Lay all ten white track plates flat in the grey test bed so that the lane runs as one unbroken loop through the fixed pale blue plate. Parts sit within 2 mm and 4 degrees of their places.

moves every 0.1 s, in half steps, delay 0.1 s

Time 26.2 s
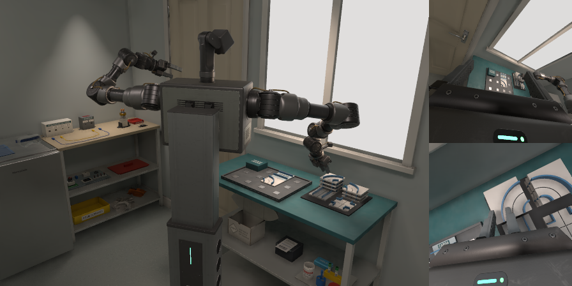C519 R656689690550581530552500415022e650595624 L451565748584536540553459425110e358583691

R500526500
R500530500
R502524501
R500520500
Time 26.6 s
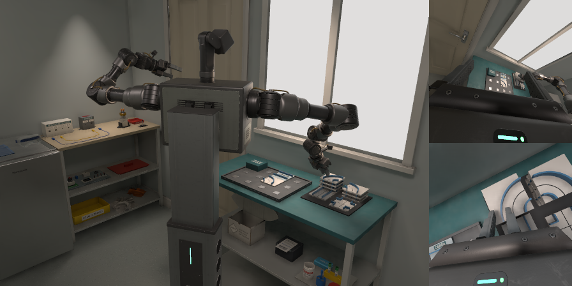C519 R656693690550581530552500415022e649597625 L451565748584536540553459425110e358583691

R500512500
hold
hold
R498500499499500502478
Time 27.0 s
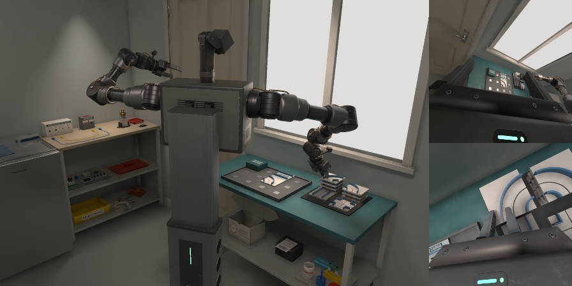C519 R656696690550581530552500415022e649598626 L451565748584536540553459425110e358583691

hold
R500500500
hold
hold
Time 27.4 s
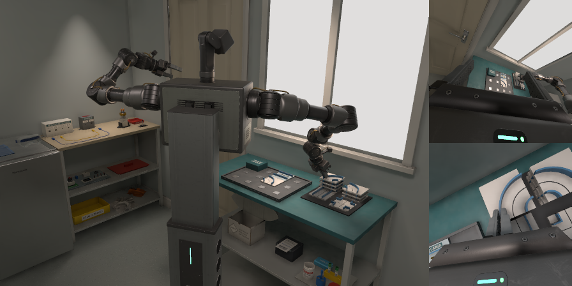C519 R656696690549582530552500415004e649598626 L451565748584536540553459425110e358583691

hold
R500482500
R495466503
R473458514
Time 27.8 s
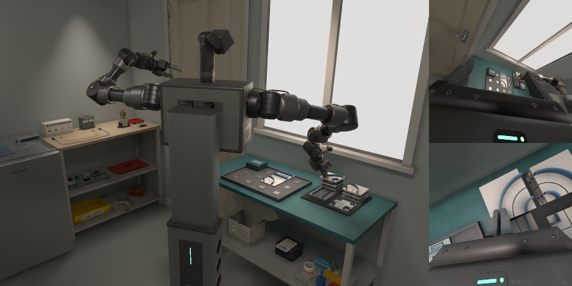C519 R656694690549582530552500415004e649598625 L451565748584536540553459425110e358583691

R446462525
R421472536e477500569
R406482545e462506590
R401490548e453512598
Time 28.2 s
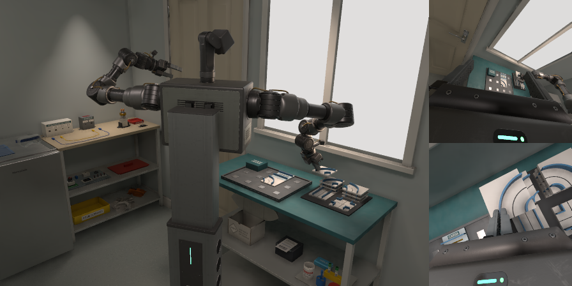C519 R643687695549582530552501415004e647596632 L451565748584536540553459425110e358583691

R401492548e439508605
R399494547e429488615
R399496547e414470621
R404498545e405464613
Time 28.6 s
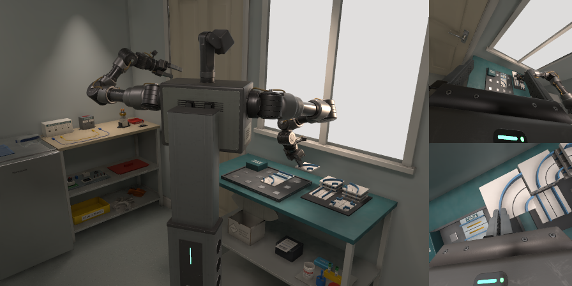C519 R622686705549582530552500415004e635597655 L451565748584536540553459425110e358583691

R404500545e398466602
R402500544e392472590
R402502544e390478578
R404506545e392494562
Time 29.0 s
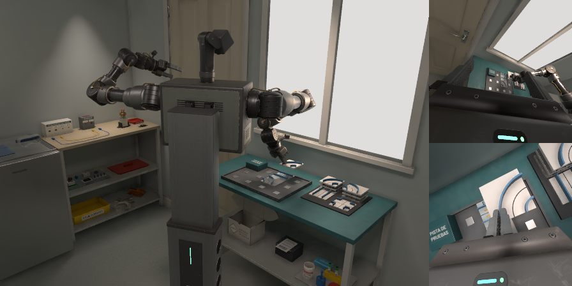C519 R602686715549582530552500415004e613590676 L451565748584536540553459425110e358583691

R404508545e395506549
R402510544e393504542
R401512545e391508535
R402512547e397518524
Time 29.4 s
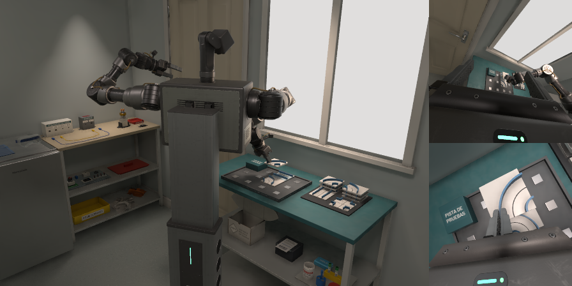C519 R581688725549582530552500415004e590589688 L451565748584536540553459425110e358583691

R404514545e398524517
R404518545
R406518545503498500500
R412518541
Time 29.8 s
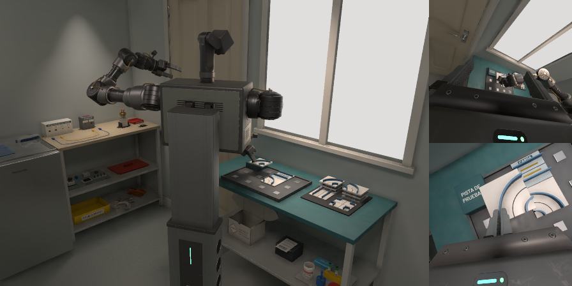C519 R561691735549582529552500414004e568594692 L451565748584536540553459425110e358583692

R422518535
R436516528e427540484
R454514522e447538482
R477514512e469528487
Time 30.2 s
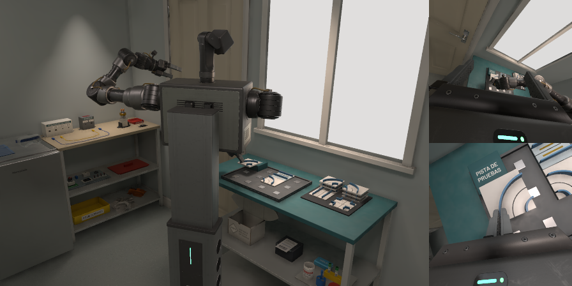C519 R545695742549582530552500415004e549602690 L451565748584536540553459425110e358583691

R491512505e484520492
hold
hold
hold
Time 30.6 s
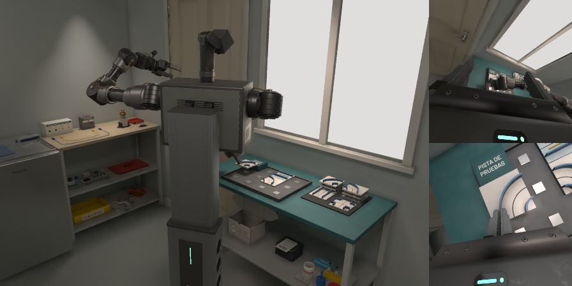C519 R543697743549582531552500415004e545606688 L451565748584536540553459425110e358583691

hold
R500500500
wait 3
R500504497502498501500
R498512496503498503500
R498520499503498503500
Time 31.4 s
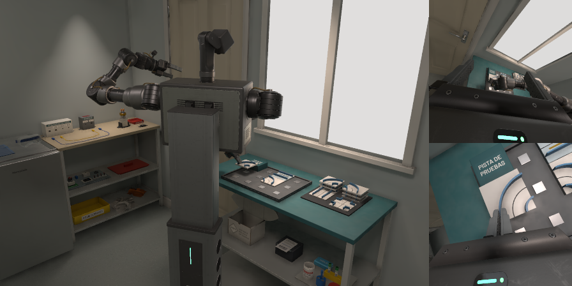C519 R543697743549582531553501415004e545606688 L451565748584536540553459425110e358583691

R500526500
R500536500e493536486
R498542499e490544481
R501536498e490536484
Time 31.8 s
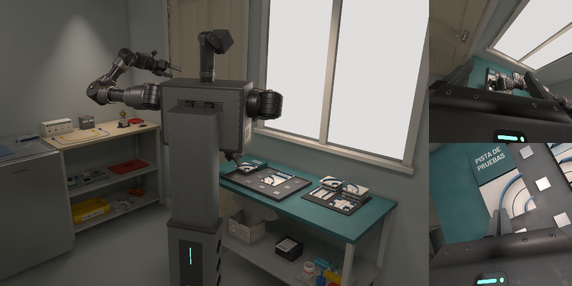C519 R542703743547582533554503416004e545611686 L451565748584536540553459425110e358583691

R500522500e493522489
R500514500e495516493
R502510501e497512495
hold
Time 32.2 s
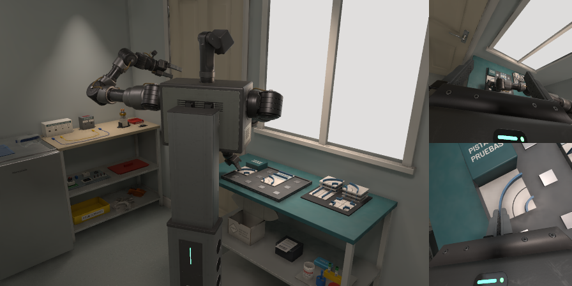C519 R543709743548582533553503415004e543617684 L451565748584536540553459425110e358583691

hold
hold
R500502500500500500511
hold
hold
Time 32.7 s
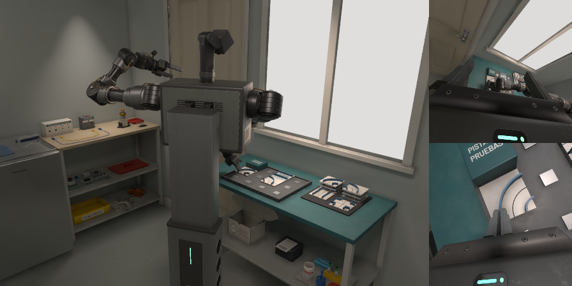C519 R543709743548582533553503415004e543617683 L451565748584536540553459425110e358583691

hold
hold
R498500499
R501490498
R505474497
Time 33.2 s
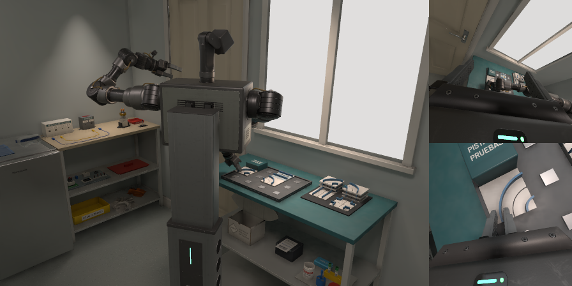C519 R542710743548582533553503415015e543617683 L451565748584536540553459425110e358583691

R525462492500502500500
R551460479499506502500
R577464470499508502507
R596468462499510502500
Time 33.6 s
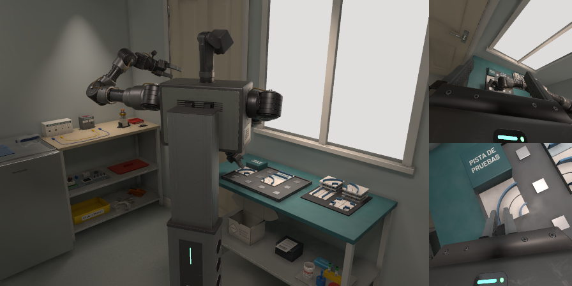C519 R547703741548582532552503415015e553612687 L451565748585536540552459425110e358583691

R604472459499510502500e606464507
R604476456497512500500e591448505
R604478456497512500500e576438505
R605480454497512500500e579442498
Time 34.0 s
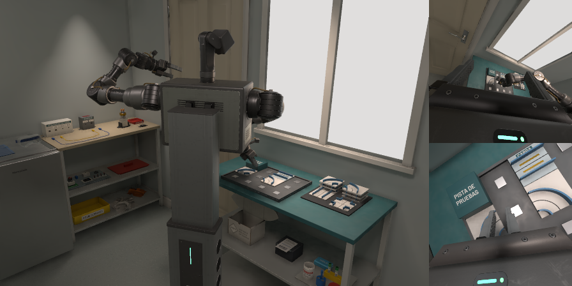C519 R568697732549582528546503411022e575605688 L451565748584536540552459425110e358583691

R608480454497512500500e590458485
R608484454497512500500e593472475
R606486455499510502500e587476470
R606488455499510502500e590478463
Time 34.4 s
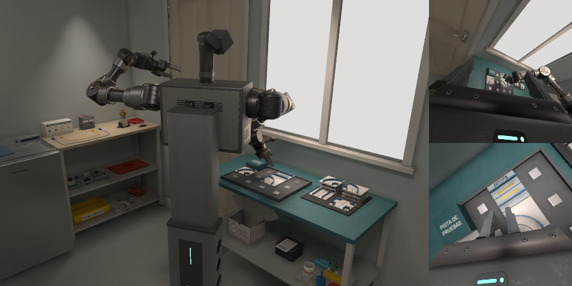C519 R589693723551583523539502408022e593595686 L451565748585536540552459425110e358583691

R605488454499512502500
R601490456497512500500
R604492456498510499500
R605494457500510500500
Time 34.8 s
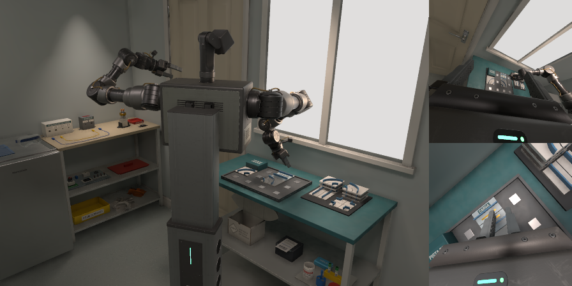C519 R612691714552583518531501405022e612591677 L451565748584536540553459425110e358583691

R604496456499510502500
R606498455499512502500
R604500456499512502500e567504428
R602502457499510502500e562510424
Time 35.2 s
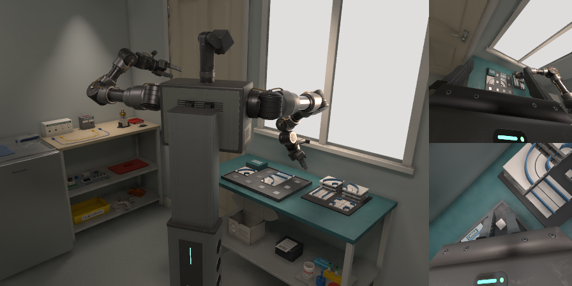C519 R634690704553584513523501403022e628588664 L451565748584536540552459425110e358583691

R600504457500510500500e553502432
R591506461500508500500
R578506468500508500500
R556512476500506500500
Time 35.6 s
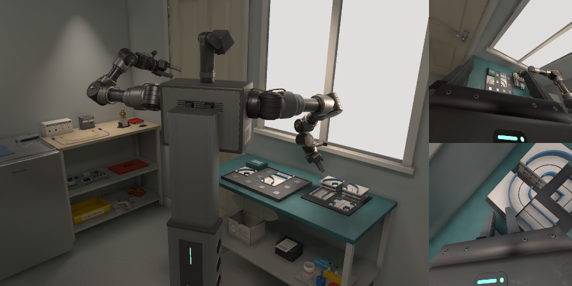C519 R655691695553584509516500401022e639589650 L451565748584536540553459425110e358583692

R537514484500504500500
R516516493
R504512498
hold
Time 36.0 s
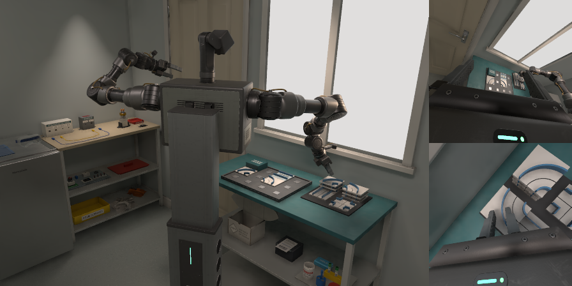C519 R664693692553584507513500401022e642591646 L451565748584536540553459425110e358583692

hold
hold
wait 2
R499512502
R499524502e497524497
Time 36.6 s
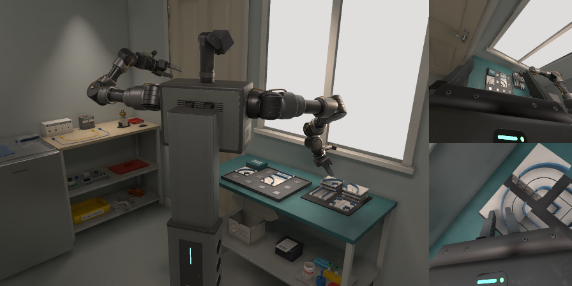C519 R664694692553584507513500401022e641591646 L451565748584536540553459425110e358583692

R500530500e497530495
R501528498
R498520499
R500512500
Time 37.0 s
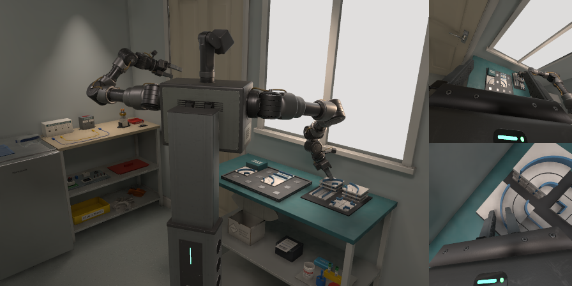C519 R664700692553584507513500401022e640596646 L451565748584536540553459425110e358583691

hold
hold
hold
R500500500500500500478
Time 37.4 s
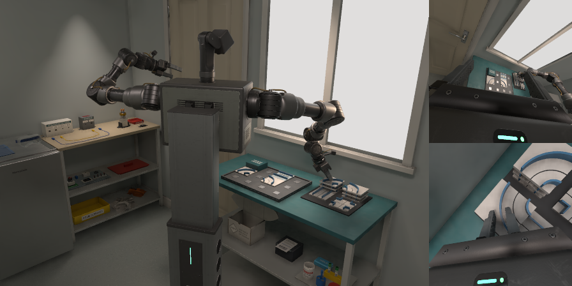C519 R664701692553584507513500401022e640597646 L451565748584536540553459425110e358583691

hold
hold
hold
hold
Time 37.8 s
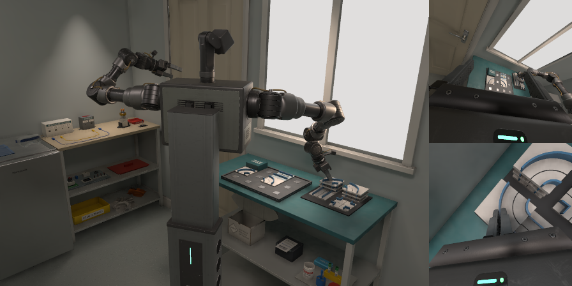C519 R664701692553584507513500401004e640597646 L451565748584536540553459425110e358583691

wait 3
R498482499
R493464499500498500500
R474456500500488500500
R453460498500476500500
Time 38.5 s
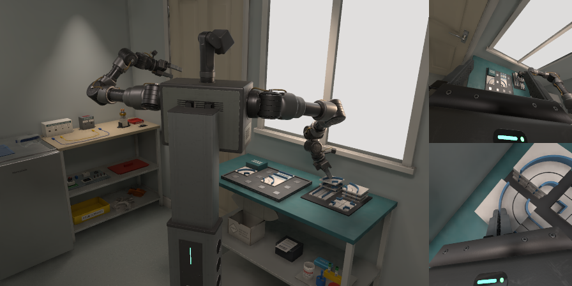C519 R663698692553584508514500401004e641595645 L451565748584536540553459425110e358583691

R434472498500468500500
R426484499500464500500
R422492501500462500500
R419494501499462502500e500490503
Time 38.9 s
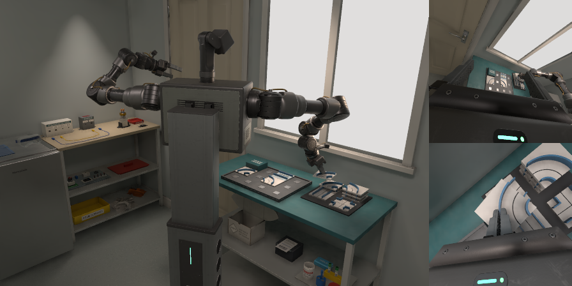C519 R650692692550584519535500406004e644591642 L451565748584536540553459425110e358583691

R420496499499462502500
R420498499500462500500
R417500497500462500500
R417500497500462500500e501522493
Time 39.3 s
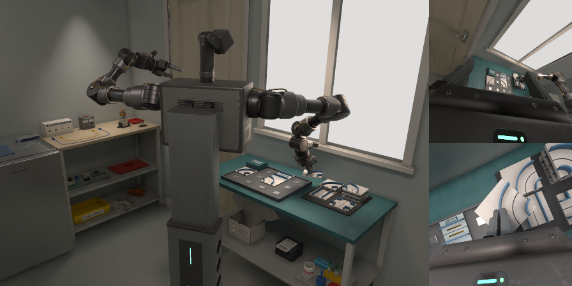C519 R634691692543584532559500420004e644590642 L451565748584536540553459425110e358583691

R419502498500462500500
R419504498500460500500
R419506498502460501500
R417510497502462501500
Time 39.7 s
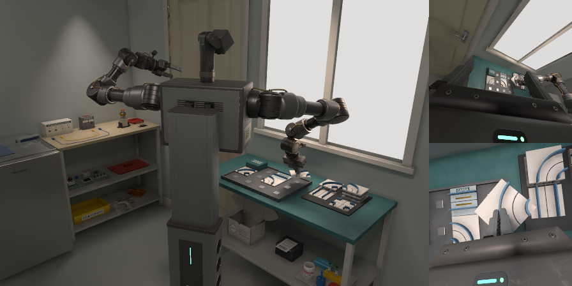C519 R616691691533584542579499439004e643594642 L451565748584536540553459425110e358583691

R417510497500462500500
R417512497500462500500
R417514497499462502500e488520511
R416516496499460502500e489532501
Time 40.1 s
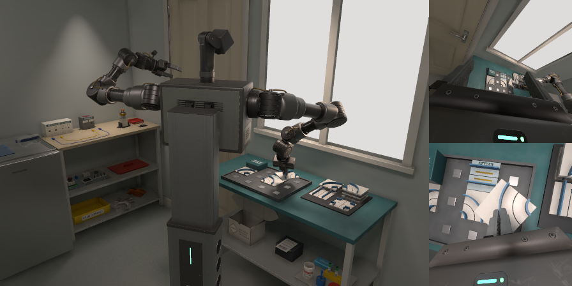C519 R599693691520584550593499464004e641599643 L451565748584536540553459425110e358583691

R419516495502462501500e493542489
R417518494502462501500e489544494
R423518493502464501500e486536501
R431518495500468500500
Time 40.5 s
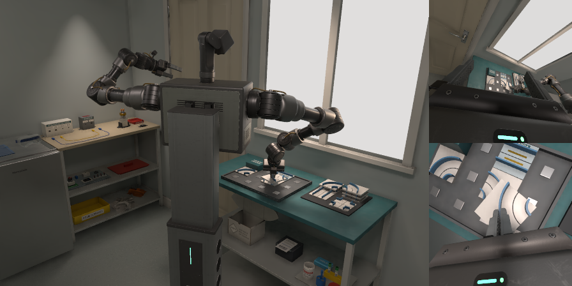C519 R581697690505585553600500491004e639606644 L451565748584536540553459425110e358583692

R446518497500474500500
R460514498500480500500
R476514498500488500500
R488512498
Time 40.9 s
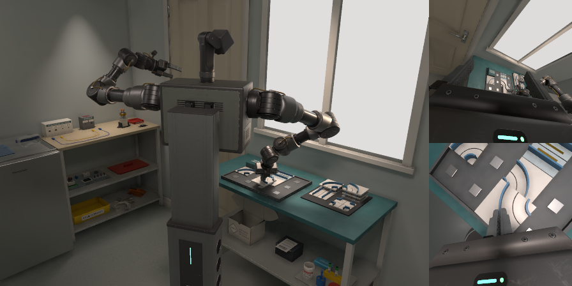C519 R569701689495585553599499511004e635612646 L451565748584536540553459425110e358583691

R496506499502498501500
hold
R501500498
hold
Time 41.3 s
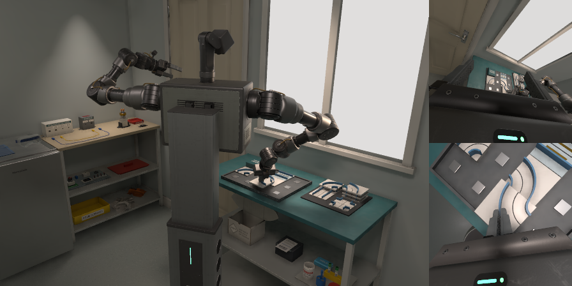C519 R568703689493584553599500513004e635613645 L451565748584536540553459425110e358583691

hold
hold
R501506498497500503500
R501512498498500506500
R503518500
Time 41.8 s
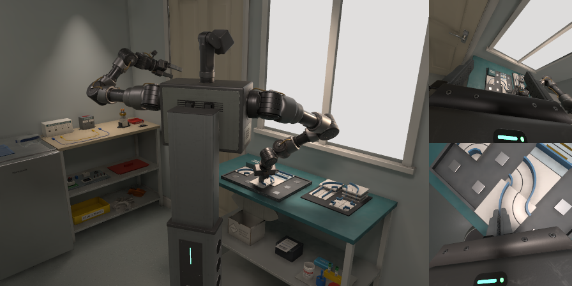C519 R568703689492585553599501513004e635613645 L451565748584536540553459425110e358583691

R503522500
R500522500502500501500
R498520499
R498514499
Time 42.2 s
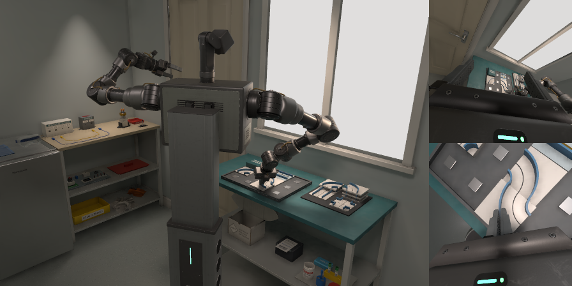C519 R568708689491584553599503513004e635616643 L451565748584536540553459425110e358583691

R502510501
hold
hold
hold
